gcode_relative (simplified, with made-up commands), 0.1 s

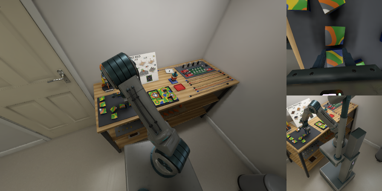R 507 177 37, 0 -1 -100, 98 20 0, 44. Base. Camera 0 135 715, 64 -13 -75, -19 -98 0

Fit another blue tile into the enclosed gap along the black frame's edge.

G91 G1 X-0.6 Y-8.0 Z5.6 A0.0 B0.0 C1.7 S34.1
